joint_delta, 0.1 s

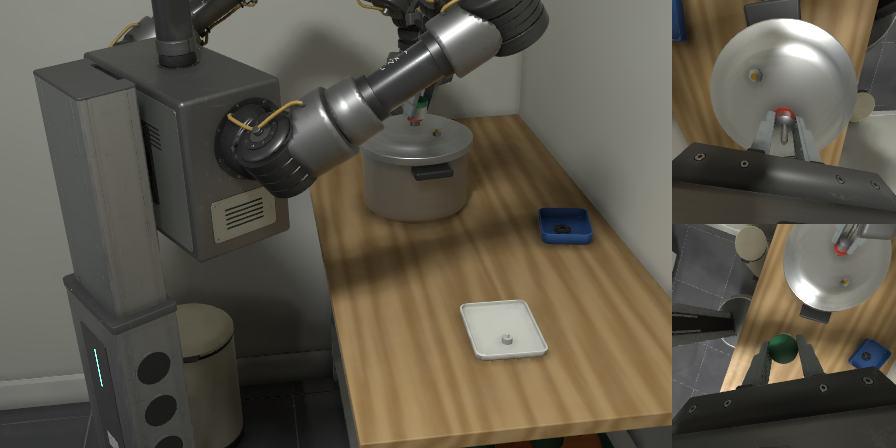R joints 127 32 -102 113 -63 34 -92, 462 -124 1126, -2 34 -94, 100 5 0, 34. L joints 124 -7 -134 71 -53 46 -145, 600 41 1036, 0 0 -100, -70 72 0, 26. Torso joints 699. Base. Camera -587 -1302 1702, 52 72 -46, 80 -60 -4

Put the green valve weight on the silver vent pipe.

R500500500500500501500466 L500499499499502501496525
